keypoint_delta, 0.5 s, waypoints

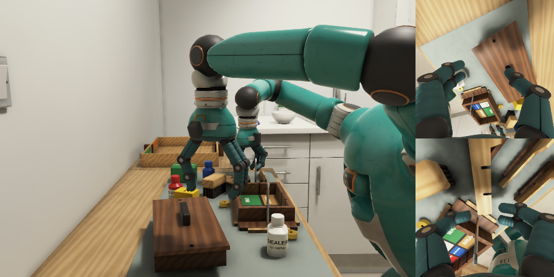R 123 300 1113, 2 100 6, 73 -6 68, 43, tips 0 -31 129, 12 29 130, -12 29 130. L 6 200 649, 0 100 1, -90 0 43, 71, tips 0 45 146, 12 -43 147, -12 -43 147. Base. Camera 1197, 0 17 99, 100 2 0

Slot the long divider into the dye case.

R504548505491499490497504497t500500500i500500500m500500500 L500500500496500502504500498t500501500i500500500m500500500
